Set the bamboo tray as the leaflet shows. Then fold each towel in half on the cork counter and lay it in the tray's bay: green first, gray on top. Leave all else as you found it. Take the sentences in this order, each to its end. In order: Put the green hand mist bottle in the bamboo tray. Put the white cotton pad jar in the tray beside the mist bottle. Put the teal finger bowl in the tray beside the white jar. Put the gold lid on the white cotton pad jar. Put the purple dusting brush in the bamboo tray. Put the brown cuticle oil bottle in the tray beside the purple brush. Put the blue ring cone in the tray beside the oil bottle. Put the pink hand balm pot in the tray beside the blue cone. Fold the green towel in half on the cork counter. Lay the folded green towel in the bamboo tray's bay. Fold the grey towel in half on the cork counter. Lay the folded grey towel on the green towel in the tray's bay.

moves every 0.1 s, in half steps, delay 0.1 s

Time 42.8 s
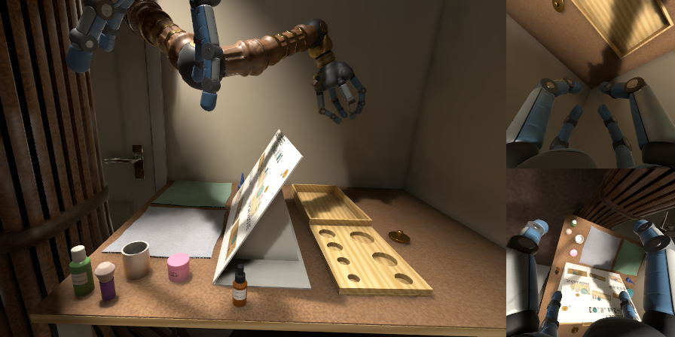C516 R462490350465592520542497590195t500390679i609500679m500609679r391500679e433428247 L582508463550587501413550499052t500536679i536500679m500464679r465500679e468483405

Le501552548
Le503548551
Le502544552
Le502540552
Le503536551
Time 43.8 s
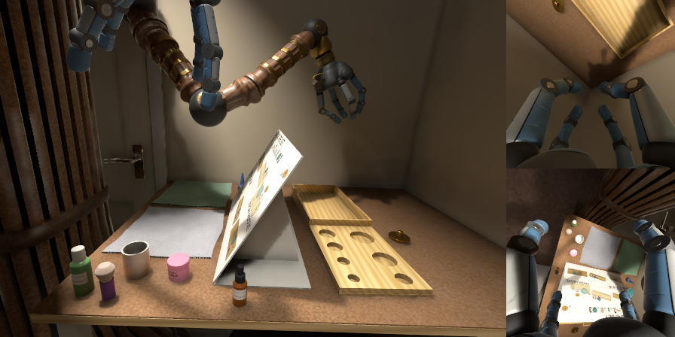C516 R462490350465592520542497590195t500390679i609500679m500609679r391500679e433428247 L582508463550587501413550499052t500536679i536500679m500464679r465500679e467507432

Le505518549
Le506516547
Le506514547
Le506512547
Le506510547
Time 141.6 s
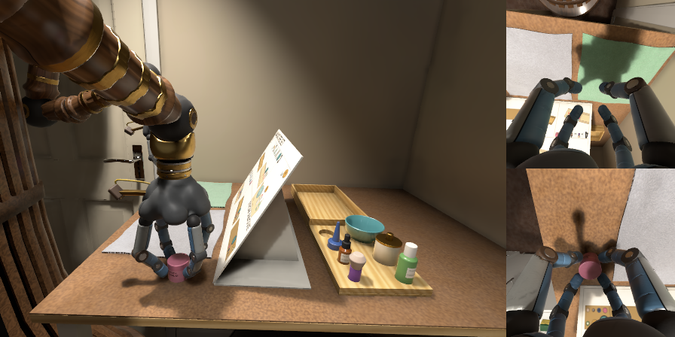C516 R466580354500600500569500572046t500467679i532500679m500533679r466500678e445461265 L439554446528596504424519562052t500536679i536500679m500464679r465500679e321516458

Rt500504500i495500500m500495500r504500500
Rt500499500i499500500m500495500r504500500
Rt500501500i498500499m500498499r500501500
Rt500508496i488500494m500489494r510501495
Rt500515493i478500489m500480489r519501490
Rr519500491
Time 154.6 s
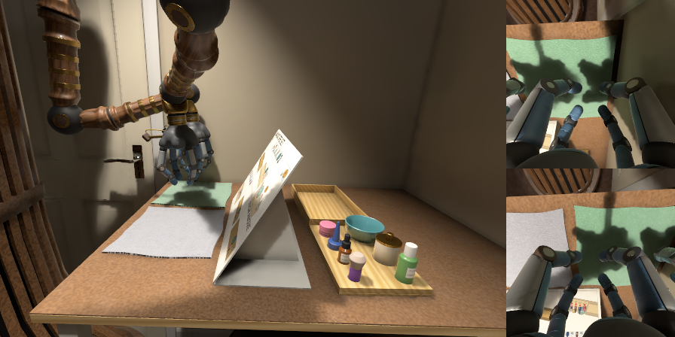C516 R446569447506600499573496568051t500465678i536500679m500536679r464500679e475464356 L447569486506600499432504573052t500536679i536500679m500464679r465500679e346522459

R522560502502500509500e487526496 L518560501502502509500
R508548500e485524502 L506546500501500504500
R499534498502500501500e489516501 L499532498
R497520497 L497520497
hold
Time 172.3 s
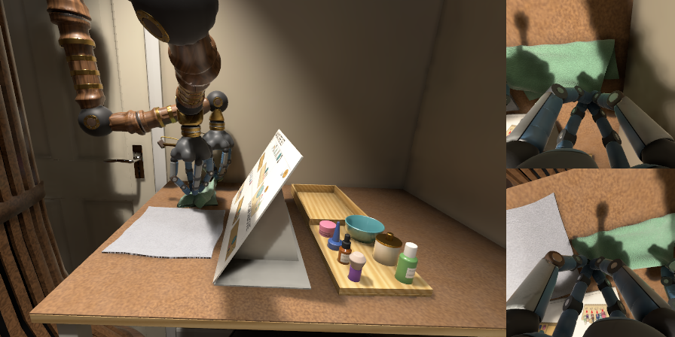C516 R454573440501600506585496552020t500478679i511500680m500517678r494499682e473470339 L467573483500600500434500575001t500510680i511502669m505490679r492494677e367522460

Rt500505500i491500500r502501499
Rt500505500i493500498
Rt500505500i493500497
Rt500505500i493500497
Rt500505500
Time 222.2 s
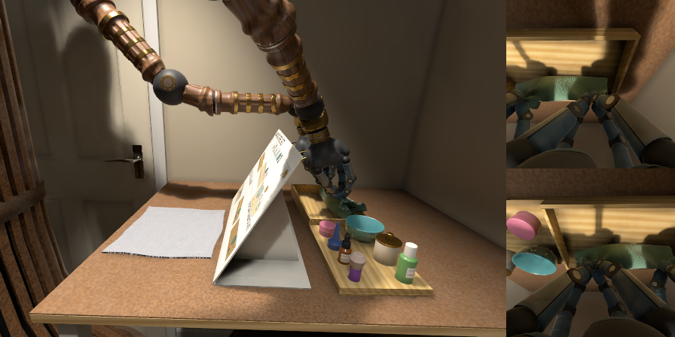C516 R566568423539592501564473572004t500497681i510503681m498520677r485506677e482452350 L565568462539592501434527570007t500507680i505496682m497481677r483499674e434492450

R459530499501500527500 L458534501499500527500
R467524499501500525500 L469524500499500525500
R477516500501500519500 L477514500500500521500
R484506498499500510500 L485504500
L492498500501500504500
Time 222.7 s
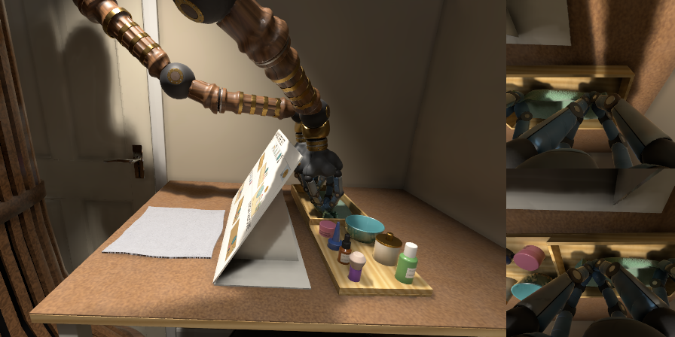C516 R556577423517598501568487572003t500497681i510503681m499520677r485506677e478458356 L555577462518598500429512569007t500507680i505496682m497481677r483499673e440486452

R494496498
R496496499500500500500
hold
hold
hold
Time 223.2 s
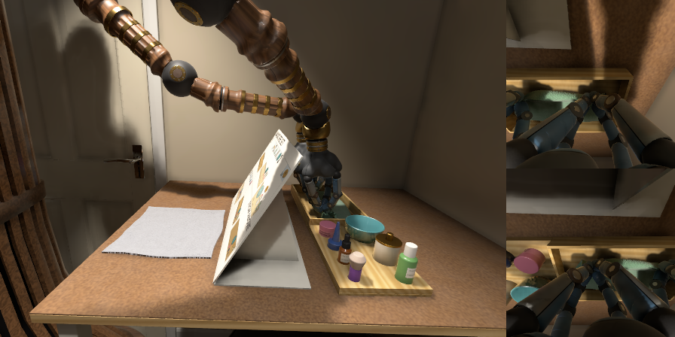C516 R555577423516599500568489572003t500497681i510503682m499520677r485506676e478458357 L555577462516599501429511569007t500507680i505496682m497481677r483499673e441485452

hold
R494494498
L494496500
R496494499
hold
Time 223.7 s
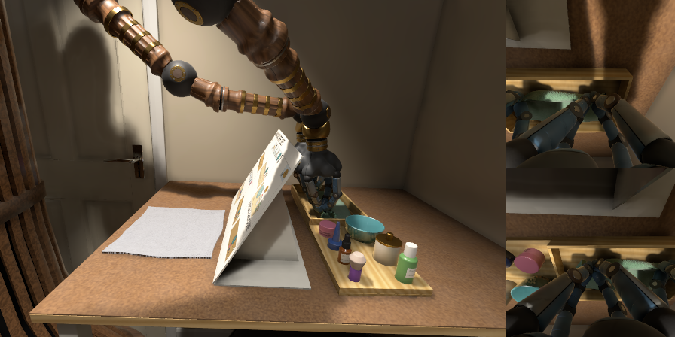C516 R555577423516599500568489572003t500497681i510503682m499520677r485506676e478458357 L554577462516599501429511569007t500507680i505496682m497481677r483499673e440486452

hold
hold
R494496500500498500500t500527481i460497468m501468478r530494478 Lt500473480i458504469m503531479r524501485
Rt500510491i480497483m501481489r515494490 L496498499500498500500t500491491i480504485m503518489r512501494
Rt500487499i507497497m501498499r497494499 Lt500509497i508504496m503501499r498501503
Rt500481500i518498501m501505502r490495503 Lt500515500i519503498m502494502r492500505
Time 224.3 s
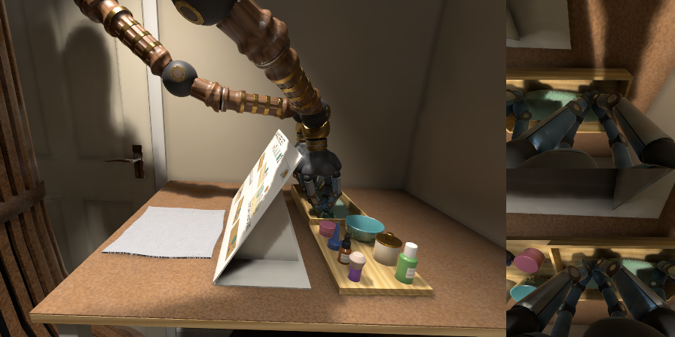C516 R555577423516599500568489573005t500494681i512502681m499519677r485504676e478458357 L555577462515599501428511569009t500510680i506498682m498482676r483500673e441485452

Rt500481499i515499498m501507503r489497503 L496496501t500517500i522501497m502492503r490500506
Rt500486498i513500498m501508503r490499503 Lt500511500i520500498m501492503
Rt500495499i503500499m500503501r497500501 Lt500503499i508500500m500497501r497500501
Rt500500499i500500501 Li500500501
Rt500502501i498500501 Lt500498500r501500500
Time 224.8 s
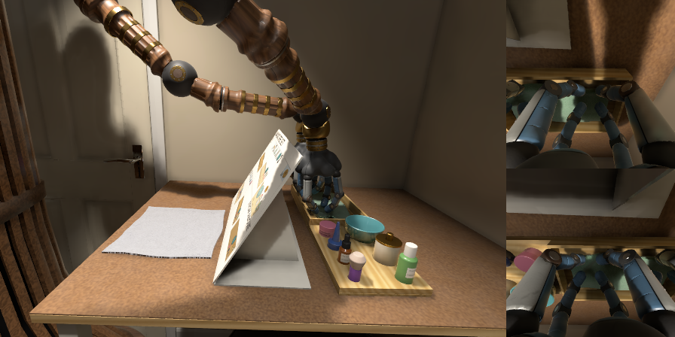C516 R555577423516599500568489573032t500474679i527500679m500526679r474500679e478458357 L555577462515599501428511569032t500526679i528500678m500475679r475500679e441485452

R499490498 L498490499
R502472499 L502470499500502500500
R509448498499502502500i499500500 L511448497
R519422497500504500500e518460501 L524424496500502500500
R533406495501504496500e522448494 L534408497499504496500
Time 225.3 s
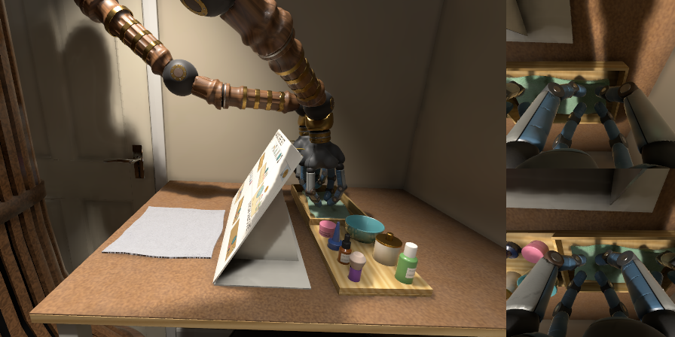C516 R558567423516599500569489572031t500475679i525500679m500526679r475500679e481452354 L558567462516599501429511570030t500525679i525500679m500475679r475500679e443483451

R541400493500502492500e521450491 L542400497500502492500
R537400494499500489500e516452486 L540402492501500490500
R528396489500500485500e519446470 L528398489500500485500
R514394485500500484500e517440453 L514394485499500481500
R495394480499500481500e515436440 L495394482500500479500
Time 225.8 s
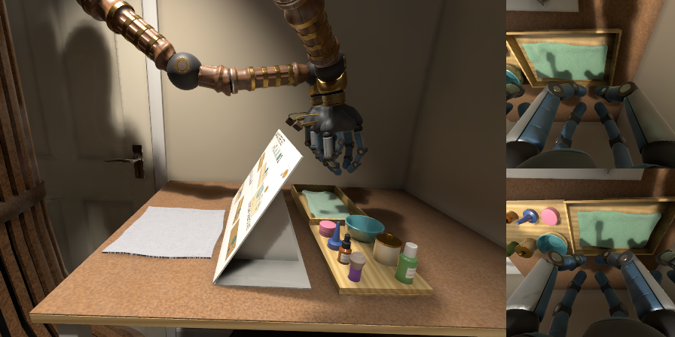C516 R568542421526597500568482571031t500475679i525500679m500526679r475500679e486439346 L568542460526597500431518570030t500525679i525500679m500475679r475500679e445480449

R479396480500500479500e510438434 L479396478500500477500
R465398476500500477500e505440431 L465400476500500477500
R453406475500500477500t500497500i503500500m500503500r497500500e500442434 L453408475500500477500t500504500i504500500m500496500r496500500
R437420472500500479500t500491500i509500500m500508500r491500500e495448436 L437422472500500479500t500510500i510500500m500491500r490500500
R421438470499500481500t500489500i510500500m500510500r490500500e493460444 L421440470499500481500t500510500i510500500m500490500r489500500
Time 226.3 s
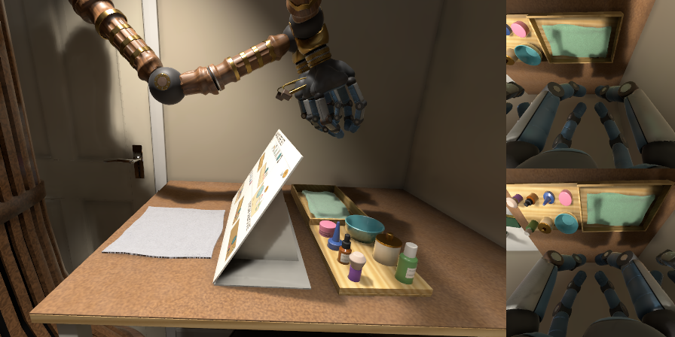C516 R561514414546589501562467571033t500474679i526500679m500527679r474500679e489419324 L560514453546589501437532570034t500527679i526500679m500473679r474500679e433492443

R409460469498500485500e489474443 L407462468500500485500t500507500
R399480468499500489500e490488456 L399482466499500487500
R395494469498500491500e488498459 L395494467498500491500e416550502
R395502469498500493500e489506466 L395504469500502494500e415542507
R395508469499502496500e491508473 L395508469499502496500e416538512
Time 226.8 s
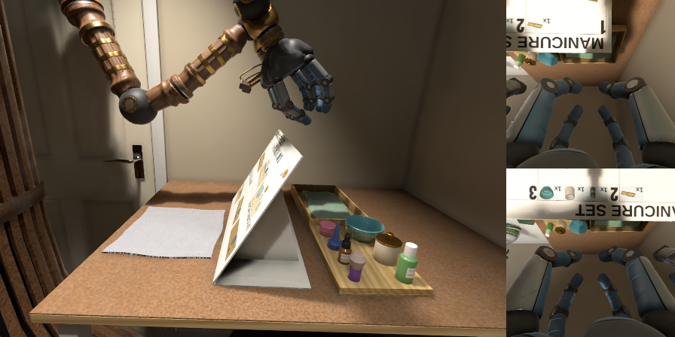C516 R535506404558582501557459571052t500464679i535500679m500536679r465500679e486412307 L535506443558582501442541570051t500535679i535500679m500464679r464500679e411508441

R396514471e492512477 L395514469501500498500
R396518471e492520483 L396518469
R398526472499500504500e492526485 L396526471498500506500
R400536472497500510500e492530483 L399536474499500510500
R403540475499500512500e492534485 L404542473501500513500
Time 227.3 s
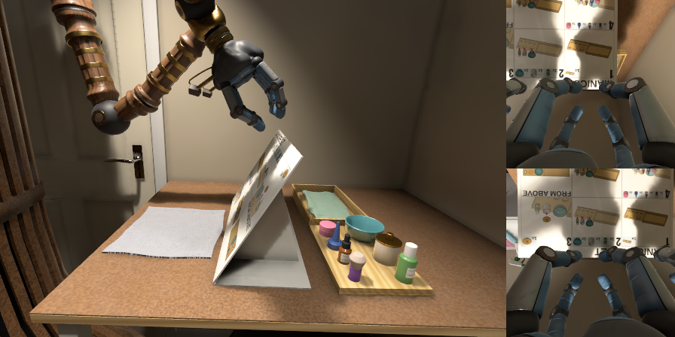C516 R507510395558581501557458571052t500464679i535500679m500536679r465500679e483415299 L507510434558581500442541570051t500536679i535500679m500464679r464500679e387518446

R403546475498502514500e493536488 L404548473500500515500
R405548476498502516500e492540485 L405548476500500516500
R408550479500500516500e489540487 L405552478499500518500
R410556479499500518500e487546488 L408558479500502521500
R414560480498502520500e486548490 L414564482500502521500
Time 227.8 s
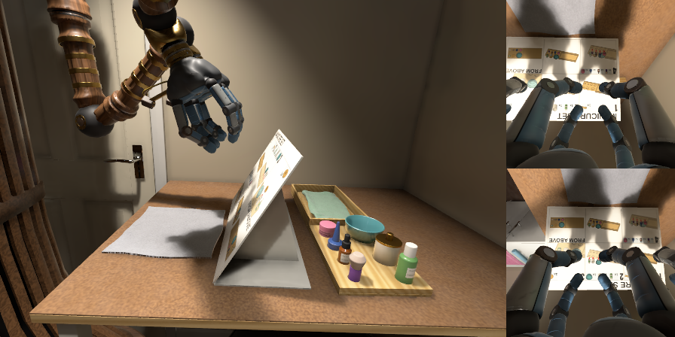C516 R479525387545589501563468571052t500464679i535500679m500536679r465500679e480428294 L479525426545589500437532571051t500536679i535500679m500464679r464500679e366522455

R416564483500502521500e483550493 L417568485500502521500
R418568488500502521500e484552491 L420570488500502523500
R424572489500502521500e481552493 L426574490500502523500
R428576490500502523500e481550493 L429578493500502523500
R429576493500502523500e479552494 L431578493500502523500
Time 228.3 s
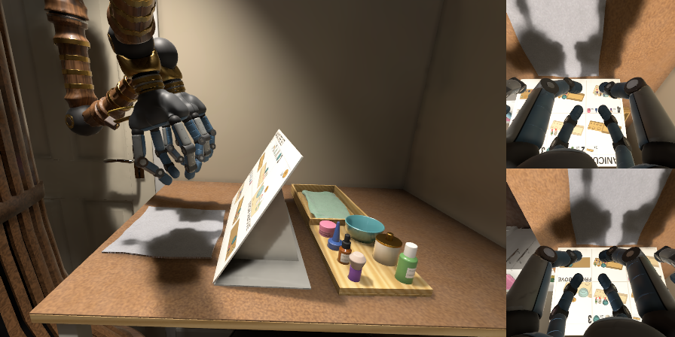C516 R459543382529596500569479570052t500464679i535500679m500536679r465500679e476440293 L459543422529596500433520572051t500536679i535500679m500464679r464500679e356522461

R431576493500502523500e479550494 L435576494500502523500
R438568493500502521500e481542495 L441568494500504521500
R454550495502502515500e485528496 L455552496500502515500
R471530498501500511500e491514495 L471532498499500510500
R486514498 L485514500
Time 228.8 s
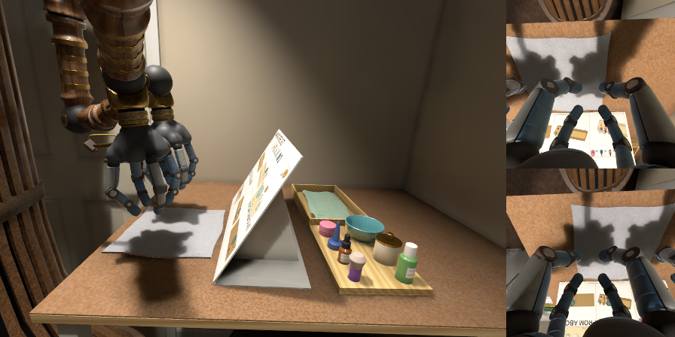C516 R443561380512599500572491568052t500464679i535500679m500536679r465500679e471453291 L444561420512599500432508573051t500536679i535500679m500464679r464500679e348522466

hold
hold
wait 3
R499500504 L499500504
hold
hold
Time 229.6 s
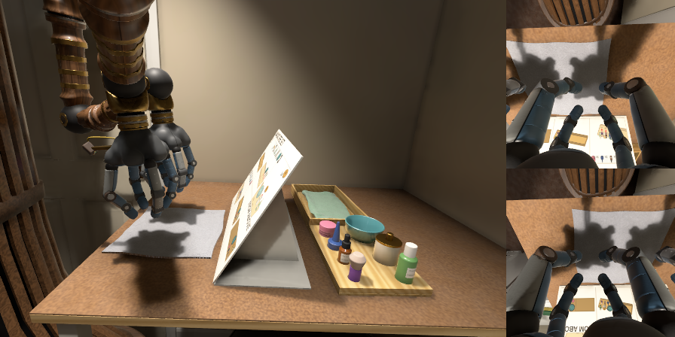C516 R442563380510599500572493569052t500464679i535500679m500536679r465500679e470454291 L443562420510599500432507573051t500536679i535500679m500464679r464500679e347521467

R508516500499502502500 L506516500501502502500
R517536499500502506500 L517534499500502506500
R525554499501500511500 L528554497499500510500
R530566498501500513500 L532566498501500513500
R523564498501502511500e498514508 L523564498501502511500
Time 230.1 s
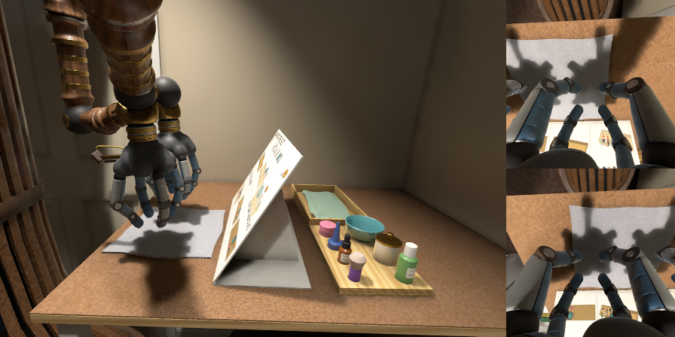C516 R447572380505600500573497568052t500464679i535500679m500536679r465500679e469456292 L448572420504600500432503573051t500536679i535500679m500464679r464500679e354522462

R513552499500502506500e497514510 L513552499
R502536501e496514507 L502536501499500502500
R496522501 L497524503
R495510503 L495512503
Ri501500500
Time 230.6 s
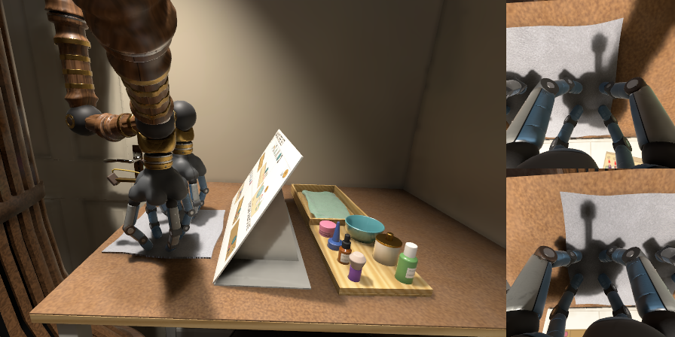C516 R449583380500600500574500567052t500464679i535500679m500536679r465500679e468459293 L451583419499600500432499574051t500535679i535500679m500464679r464500679e356522461

hold
hold
R498502501t500506500i496500501m501494500r505500500 Lt500496500i496500500m500505500r505500500
L497500503
Ri495500500r506500500 Lt500495500i496500500r505500500
Rt500506499i493500499m500493499r506500499 Lt500495500i495500500m500506500r506500500
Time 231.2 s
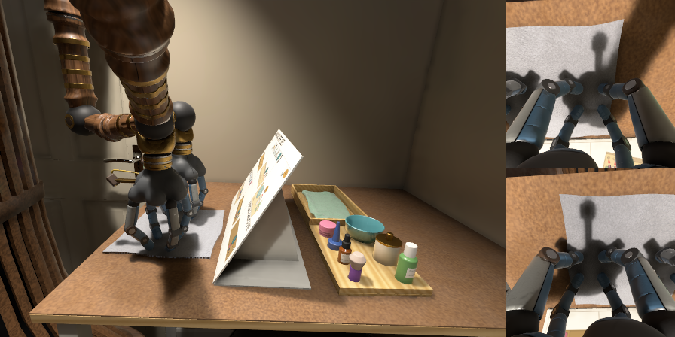C516 R449583380500600500574500567044t500469679i533500680m500532680r467500679e468459293 L451583419500600500432500574046t500532679i533500679m500467679r467500679e356522461

R500504500500500500500t500506499i493500499m500494499r506500499 Lt500495500i496500500m500506500r506500500
Rt500506500m500494500r506500500 Lt500495500i495500500r506500500
Rt500505500i499500499m500494499r505500500 Lt500495500i494500500m500507499r507500499
Rt500505500m500493499r505500500 Lt500495500m500508499r507500499
Rt500506500m499492499r506500500 L497502503500500500500t500495500i494500500m500508499r506500500
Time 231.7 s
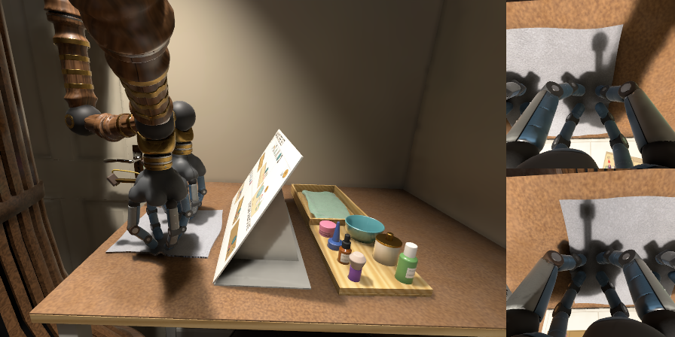C516 R449583380500600500574500568032t500476679i529500679m501528680r474500679e468459293 L451583419500600500432500574035t500525679i527500679m500471680r474500679e356522461

Rt500506500m499497499r506500500 Lt500495500i494500500m500503499r506500500
Rt500506499r506500499 Lt500494500i493500500r506500500
Rt500506499r507500499 Lt500494499i493500499r507500499
Rt500506499r502500499 Lt500494500i492500499m499501499r507500500
Rt500505500m498498499 Lt500494499i491501498r507500499
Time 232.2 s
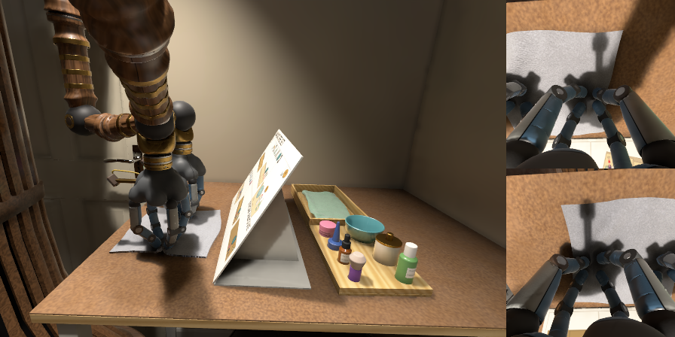C516 R449583380500600500574500568023t500484679i530500679m502527680r479500680e468459293 L451583419500600500433500574024t500517679i521499680m501473680r483500680e356522461

Rt500505500 Lt500495500i494501498r507500499
Rt500506500 Lt500494499i498501498r508500498
Rt500506496i493500497m498489495r509500496 Lt500495500r503500499
Rt500516490i477500489m499473486r524499487 Lt500494499
Rt500524482i465500479m499461475r536499476 Lt500494499
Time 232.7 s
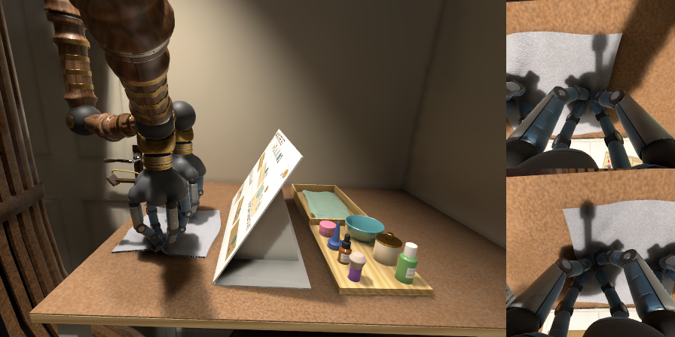C516 R449584380500600500574500568013t500490678i527500677m501523678r482501678e468459293 L451583419500600500433500574019t500511680i517500679m501473680r486499680e356522461

Rt500522483i468500479m499466476r533499475 Lt500493496i492500496m499510496r512501494
Rt500520485i477500484m498470478r530499477 Lt500484489i477500487m499525487r527501484
Lt500475481i465500475m499537476r540502471
Lt500475481i466501474m498534476r541503468
L496502501
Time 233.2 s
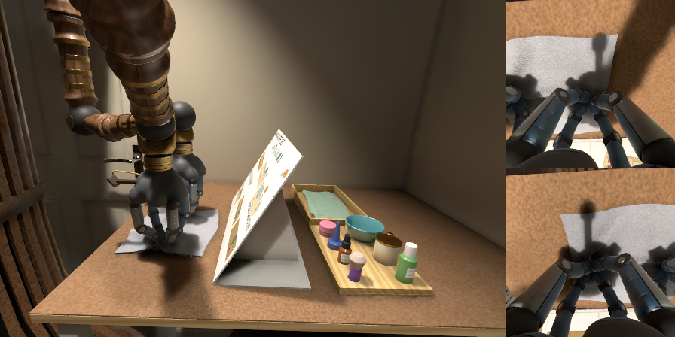C516 R449584380500600500574500568001t500495675i513500672m501515675r488501675e468460293 L451583419500600500433500574003t500505676i511499676m502482676r491497678e356522461

Lt500477483m498531478r538503469
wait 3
R500488500501500498500 L499490502501500498500
R500474500499500496500 L500476500500500494500
R502464501498500493500 L502466501500500492500
R501462502500500492500 L502464501500500494500m499526481
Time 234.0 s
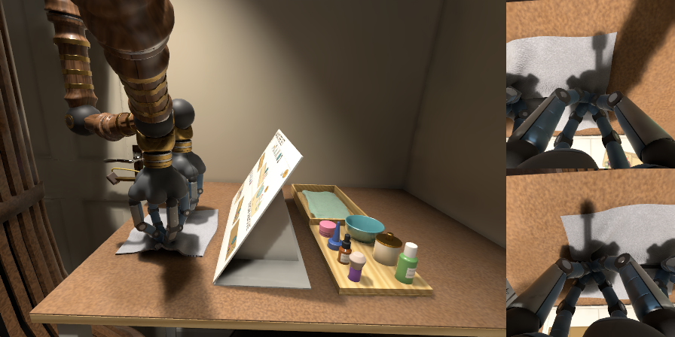C516 R450581380502600500574499568000t500495675i513501672m501515674r489501675e468459293 L451581419502600500433501574000t500504676i511497675m501486674r492494678e355522461

R501468502500500494500 L500468500500500494500
R502476501499500496500 L500476500499500496500t500503503i506503503m499490505r501505501
R499488502 Lt500501503r505505503
Lt500499502
R498498501 Lt500494501r510504498
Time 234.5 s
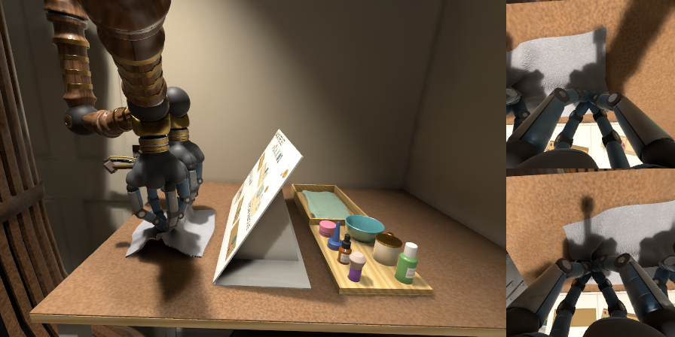C516 R451574380507600500574495568000t500495675i513501672m501515674r489501675e469456291 L452574419506600500433505574006t500508679i515499678m501482676r489496682e354522462

L498498501t500488495i490501495m500509496r519503490
Lt500479485i474500484m500526486r537503478
R498500501 Lt500479483i472500482m500527484r534504473
Lt500488490i484501491m499513494r523505482
R498502501 Lt500492493i490501494m497506497r514503489
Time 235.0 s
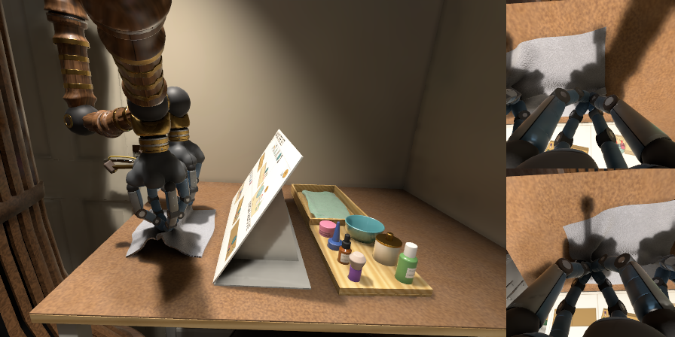C516 R451574380507600500574495568000t500495675i513501672m501515674r489501675e469456291 L452574419506600500433504574000t500505679i512499676m503486674r493494682e354522462

R493514502 Lt500501496i497501497m498500499r507503491
R487528503 Lt500516500i511500501m498489502r486502500
R485532502 Lt500525501i520499503m498482504r480502498
R487528503t500519486i479499486m499471480r529499478 Li520499503m498483504r477502500
R491516502t500509492i488499492m499481487r519499486 Lt500514501i513500502
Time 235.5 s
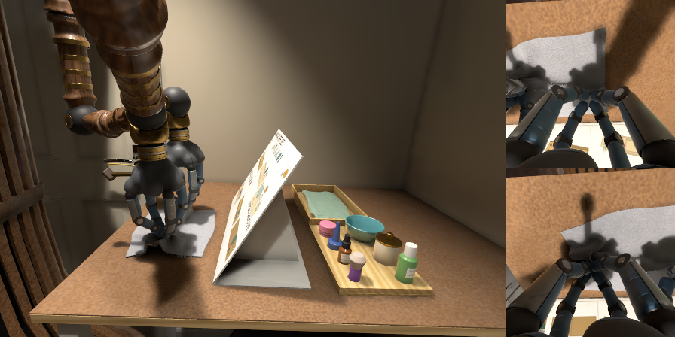C516 R449579380506600500574495568000t500495675i513501672m501515674r489501675e467460292 L452574419506600500433504574021t500519678i520499677m501479676r483497679e354522462

Rt500489500i505499501m499501498r498499498 Lr492502501
Rt500476503i517500506m498516503r482499503 Lm500498501
Rt500477504i520501507m498519505r479500505
Rt500482504m499518506 Lm500500501
Rt500493502i507500503m500508503r492500503 Lt500499500i499500500
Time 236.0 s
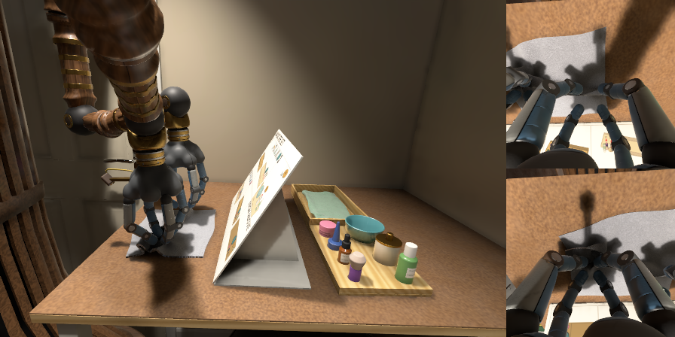C516 R448581380507600500574495568031t500475677i525500676m500525676r476500677e466461292 L452574419506600500433504574046t500533679i533499679m500468679r467499679e354522462

Ri501500501m500502501r498500501 Li499501500r501501499
hold
Rt500501500
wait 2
R504482499500496500500 L510498501500496500500
R517466499499494502500 L527498501499494502500
R544466498499494504500e527450501 L544500500501494504500
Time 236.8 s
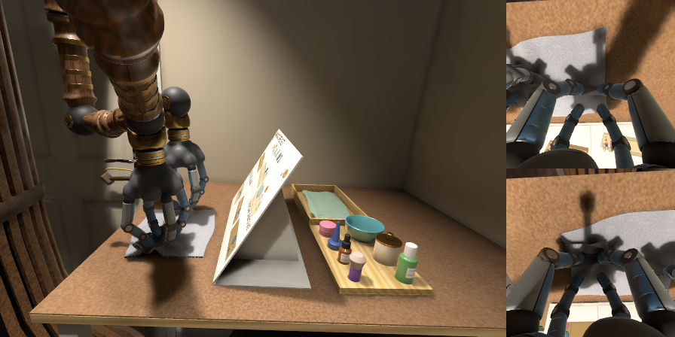C516 R449580380506600500573495569044t500468679i532500679m500532679r468500679e467460292 L453574419506600500432504573044t500532679i532500679m500468679r468500678e355522461

R568476500500494506500e529446506 L554504500500494506500
R582492498500496508500e523456506 L551508502500496506500
R579508499500500508500e516474511 L543514502500498506500
R550526499e507498512 L527528501
R519538499 L512538501
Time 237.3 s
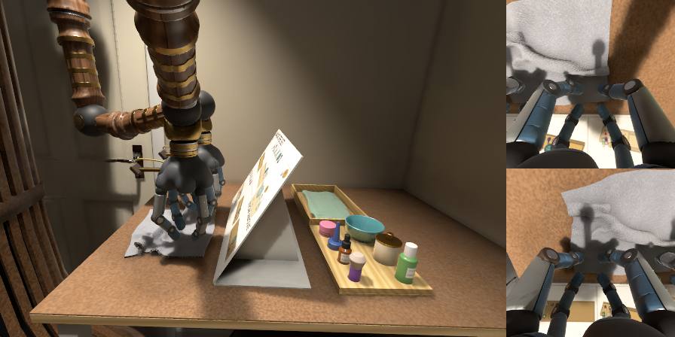C516 R467576380500600500570500571044t500468679i532500679m500532679r468500679e473449293 L467576419500600500429500570044t500532679i532500679m500468679r468500678e369521453

R502534501 L501534502
R498522501 L498522501
R498512501 L495512503
hold
Rr500500499
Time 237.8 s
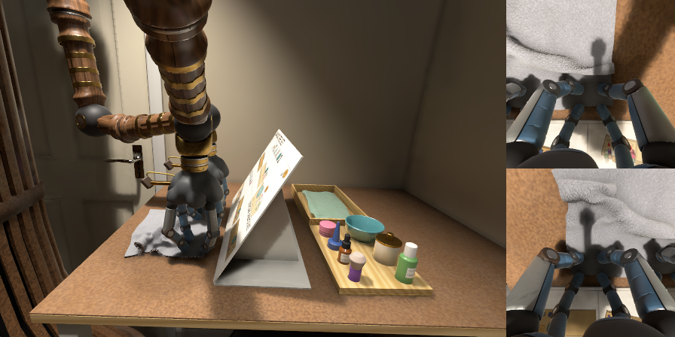C516 R469583379500600500570500571044t500469679i531500679m500532679r468500679e472453295 L468583419500600500429500570044t500532679i532500679m500468679r468500678e370521453

R498502501m501499500
Rt500503500i497500500m500497500r504500500 Lt500497500i498500500m500504499r502500500
Rt500506500i495500500m500494500 Lt500495500i496500500m500506499r504500500
Rr505500500 Lm500506500
Rt500506500i494500500m500494500r506500500 Lt500495500i495500500m500505500r504500500
Rt500506499i494500499m500493499r506500499 Lt500495500i495500500m500505500r504500500
Rt500506500i494500500m500492499r506500500 Lt500495500i495500500m500506500r504500501
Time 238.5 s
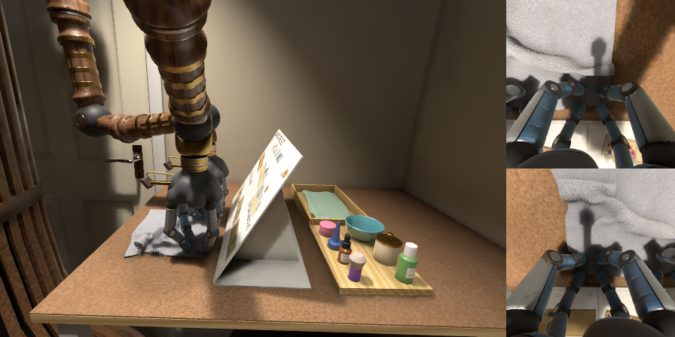C516 R469583380500600500570500571035t500474679i528500679m500529680r472500679e472453295 L468583419500600500429500570036t500527679i529500679m500472679r472500679e370521453

Rt500506500i494500500m500498499r506500500 Lt500494499i494500499m500507499r505500500
Rt500505500i494500500r505500500 Lt500494500i494500500m500502499r505500500
Rt500506500i492500499r506500500 L497504503t500495500i494500500r506500500
Rt500506499i497500498r506500499 Lt500495500i494500500r506500500
Rt500506499r506500499 Lt500494499i493500499r506500499
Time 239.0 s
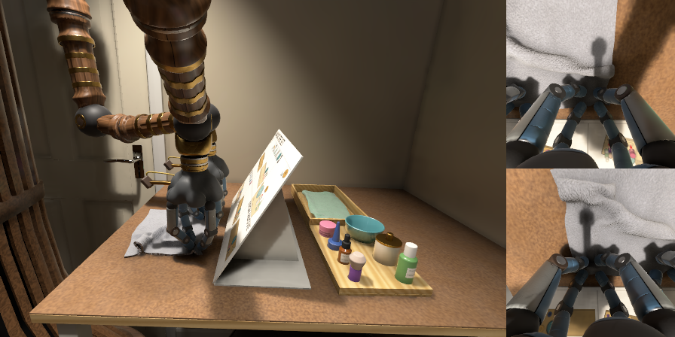C516 R469583380500600500570500571025t500482680i522501680m500527680r480500679e472453295 L469583419501600500429501570026t500520679i524500680m500474680r478500679e370521453

Rt500507499r506500499 Lt500494500i497500499r507500500
Rr506500499 Lt500495500r506500500
Rt500501499r506500499 L499504504500500500500t500495500r506500500
Rt500508496i490498496m500489496r510499495 Lt500494499r508500499
Rt500518489i476498487m500474487r525499484 Lt500493499r503500499
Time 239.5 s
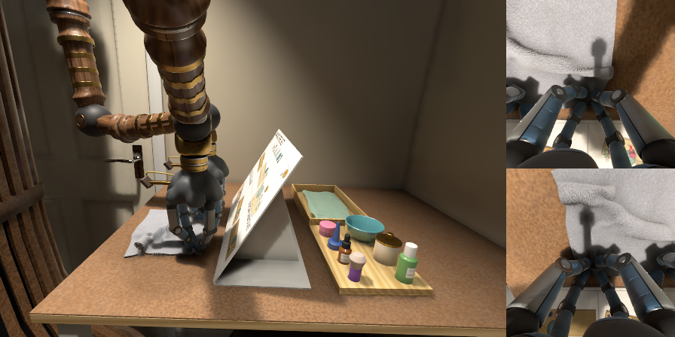C516 R469583379500600500570500571021t500487680i522502679m500527680r484501680e472453295 L468583419500600500429500570019t500514680i522499680m500475679r484500680e370521453

Rt500527482i464499476m500463476r537499472 Lt500488493i483501492m500515493r518501490
Rt500528480i467499475m500468477r539497469 Lt500477485i469501481m500530483r533501478
Rr538496470 Lt500470478i461501471m500539473r544502466
Ri469499477 Lt500474480i469501476m500528480r541505467
Rt500526482r537495471 Lt500476482m499524482r536505470
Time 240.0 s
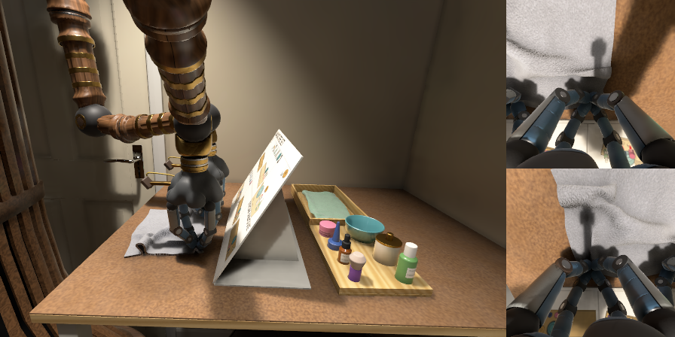C516 R469584379500600500570500571005t500491678i513501675m499516675r487505678e472453295 L469584419500600500429500570000t500506677i511499675m501490672r492496677e370521453

Lm499524483r535504471
L495500503
Li469501477m498524483
hold
R498498501 L498498501
R498488501501500498500 L496488501
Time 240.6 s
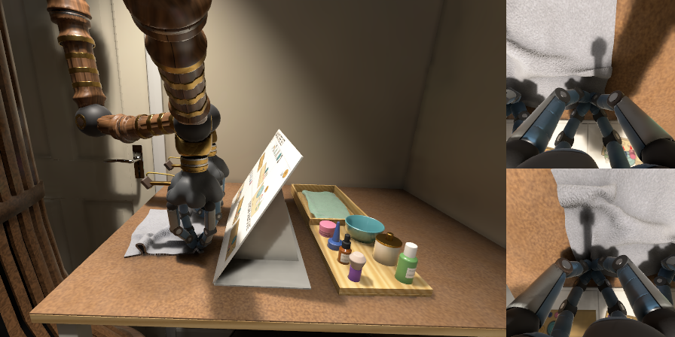C516 R469584379500600500570500571005t500491678i513501675m499516675r487505678e472453295 L469584419500600500429500570000t500506677i511499675m502490672r492496678e370521453

R495474503499500496500m501471479 L493474502501500498500
R493464502499500496500 L494464500500500494500
R493462502499500496500e507478496 L494462500500500494500
R493466502499500496500e507480498 L493468502499500496500
R495474503499500496500e505486497 L496476501t500501502i505501504m498491507r500504501
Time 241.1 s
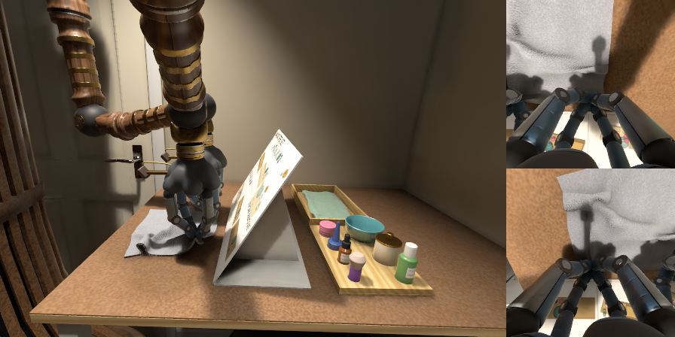C516 R469575380504600500570497571005t500491678i513501675m499516675r488505678e473448293 L468575419504600500429503570000t500506677i511499675m502490672r492496678e367522454

R497486503 L498486501501500498500t500499502i502501504m498493507r503504502
Li501501503m498494506r503504500
R498500501 L498500501i497501501m499501502
R498498501 L498498501t500496498i495501500m499505500
Li495501500
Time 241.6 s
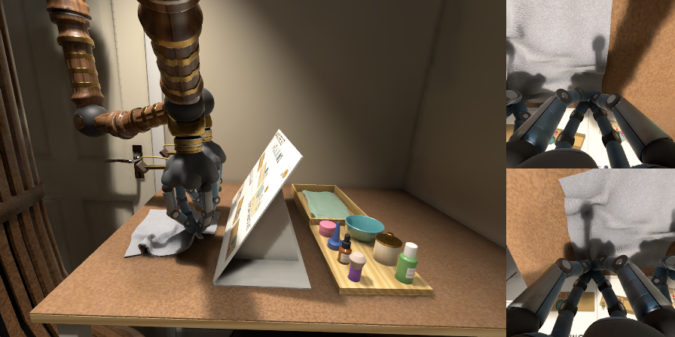C516 R469573380505600500570497571005t500491678i513501675m499516675r488505678e473447293 L468573419505600500429504570006t500509681i513499679m500483679r490497681e367522454

Li494501499m500506499
Li494501499m500507499r505502498
Lm500507499
Lt500496497m499508498r505501498
Lt500489494i486500492m499513493r514501492
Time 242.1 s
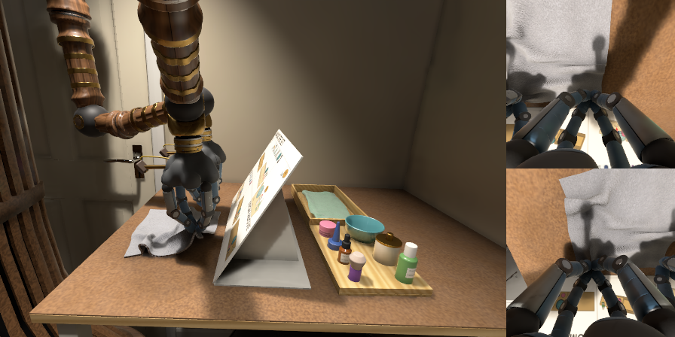C516 R469573380505600500570497571005t500491678i513501675m499516675r488505678e473447293 L468573419505600500429504570004t500511681i511500681m500487681r489499681e367522454

Lt500493496i492500496m499507496r508501496
Li492499495r508501495
Lm500507496
Lr508500495
Lt500494496i493499496m500507496
Lt500503498i501499498m500499497r499500498
Lt500517500i518499500m500485499r482500500
Lt500525499i524499499m500474501r476500499
Lt500521500i525500500m500477500r474500500
Lt500514499r483501500
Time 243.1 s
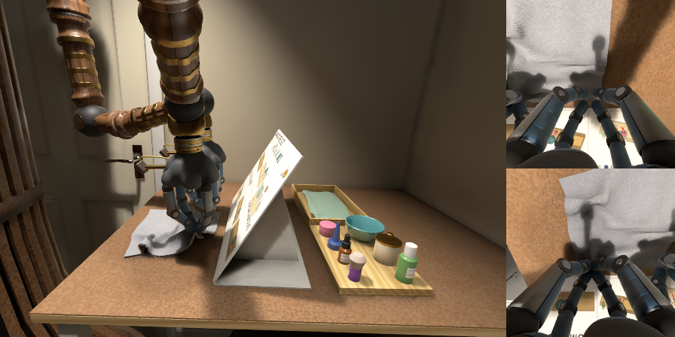C516 R469573380505600500570497571005t500491678i513501676m499516675r488505678e473447293 L468573419505600500429504570028t500524680i523499679m501476679r478499679e367522454

hold
Lr497501500
R498500501 L500502500
R501508502501500504500 L505512495499500504500i500501500m499500500r501500500
R504518501500500506500 L513522489500500508500t500499500
